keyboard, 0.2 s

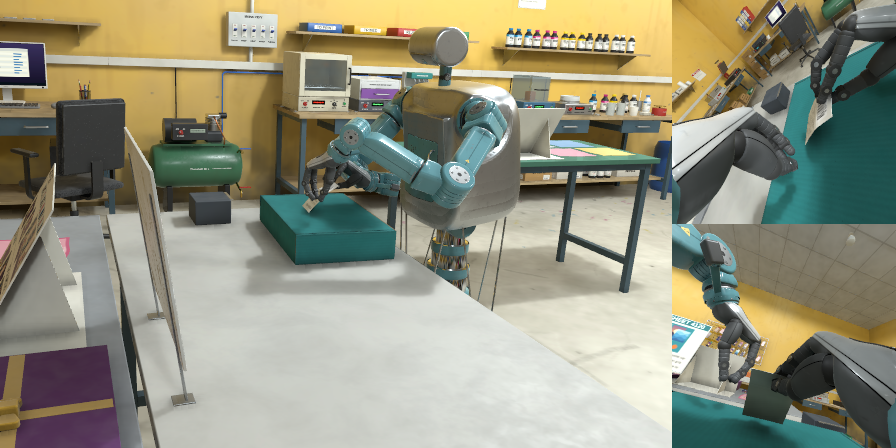R 6 409 1886, -67 39 -63, -54 -84 6, 0, tips 16 41 124, 22 51 126, 5 55 125. L -28 420 1785, -6 100 4, 82 7 -56, 4, tips 15 -37 125, 21 -56 125, 4 -57 125. Base. Camera 568, 1 27 96, 100 -5 0

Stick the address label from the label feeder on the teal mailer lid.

R> f4 L> a3 f1 w6
